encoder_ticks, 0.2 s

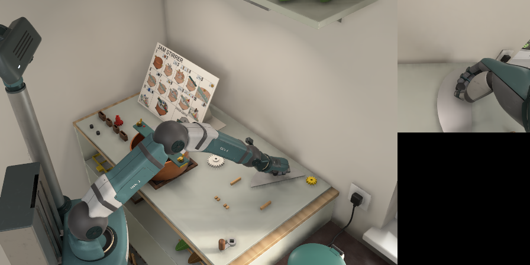R joints -20 51 82 3 38, 730 272 39, 8 42 -90, 98 -17 1, 17, tips 16 30 125, 24 61 125, 7 62 126. Torso joints 624. Base. Camera 261 -898 1270, 12 76 -64, 98 -18 -4
1826,2626,2981,2082,2482,17,16,30,125,24,61,125,7,62,126,624,0,0,2048

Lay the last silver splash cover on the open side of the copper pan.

1821,2636,2938,2150,2388,2,16,38,122,23,57,124,7,57,124,624,0,0,2048
